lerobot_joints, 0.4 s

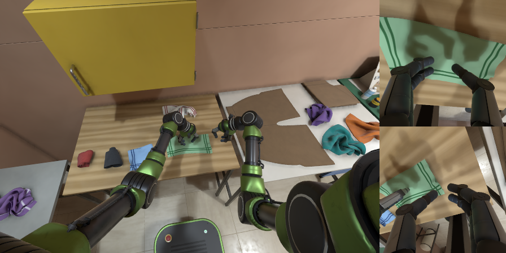R joints 17 7 98 50 -92 105, 548 -247 884, 13 16 -98, -41 -89 -20, 19, tips 0 -18 145, 12 17 146, -12 18 147. L joints -24 28 61 37 -73 110, 588 -76 818, 0 0 -100, 4 -100 0, 34, tips 0 26 146, 12 -25 147, -12 -25 147. Torso joints 658. Base. Head -9 54. Camera 106 -13 1654, 57 -9 -82, -15 -99 0
{"right_j1.pos": 16.8, "right_j2.pos": 7.4, "right_j3.pos": 98.5, "right_j4.pos": 50.2, "right_j5.pos": -91.6, "right_j6.pos": 105.1, "right_grip.pos": 15, "right_thumb_x.pos": 0.0, "right_thumb_y.pos": -18.1, "right_thumb_z.pos": 145.3, "right_index_x.pos": 11.5, "right_index_y.pos": 17.5, "right_index_z.pos": 146.2, "right_middle_x.pos": -11.5, "right_middle_y.pos": 17.6, "right_middle_z.pos": 146.6, "left_j1.pos": -24.1, "left_j2.pos": 28.1, "left_j3.pos": 60.7, "left_j4.pos": 37.2, "left_j5.pos": -72.7, "left_j6.pos": 109.9, "left_grip.pos": 27, "left_thumb_x.pos": 0.0, "left_thumb_y.pos": 26.2, "left_thumb_z.pos": 145.7, "left_index_x.pos": 11.5, "left_index_y.pos": -24.8, "left_index_z.pos": 146.7, "left_middle_x.pos": -11.5, "left_middle_y.pos": -24.7, "left_middle_z.pos": 146.6, "t1.pos": 658.0, "forward.pos": 0.0, "left.pos": 0.0, "turn_left.pos": 0.0, "pan.pos": -8.7, "tilt.pos": 54.5}

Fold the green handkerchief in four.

{"right_j1.pos": 16.8, "right_j2.pos": 7.4, "right_j3.pos": 98.4, "right_j4.pos": 50.2, "right_j5.pos": -91.6, "right_j6.pos": 105.1, "right_grip.pos": 15, "right_thumb_x.pos": 0.0, "right_thumb_y.pos": -18.5, "right_thumb_z.pos": 146.0, "right_index_x.pos": 11.5, "right_index_y.pos": 17.1, "right_index_z.pos": 146.1, "right_middle_x.pos": -11.5, "right_middle_y.pos": 17.9, "right_middle_z.pos": 146.6, "left_j1.pos": -24.0, "left_j2.pos": 28.4, "left_j3.pos": 59.6, "left_j4.pos": 37.5, "left_j5.pos": -72.4, "left_j6.pos": 108.9, "left_grip.pos": 27, "left_thumb_x.pos": 0.0, "left_thumb_y.pos": 26.5, "left_thumb_z.pos": 145.6, "left_index_x.pos": 11.5, "left_index_y.pos": -25.2, "left_index_z.pos": 146.8, "left_middle_x.pos": -11.5, "left_middle_y.pos": -24.3, "left_middle_z.pos": 146.5, "t1.pos": 658.0, "forward.pos": 0.0, "left.pos": -0.1, "turn_left.pos": 0.0, "pan.pos": -8.7, "tilt.pos": 54.4}
